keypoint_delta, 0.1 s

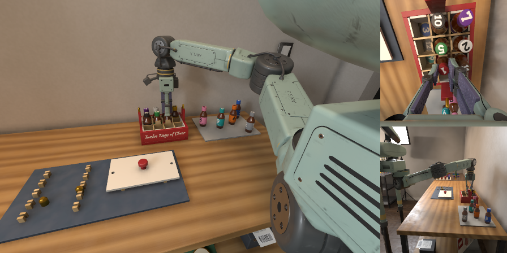R -87 308 667, 0 100 0, -16 0 99, 20. Base. Camera 418, 2 50 87, 100 -3 0

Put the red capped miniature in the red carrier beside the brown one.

R500500500502500490499500510 B500500500
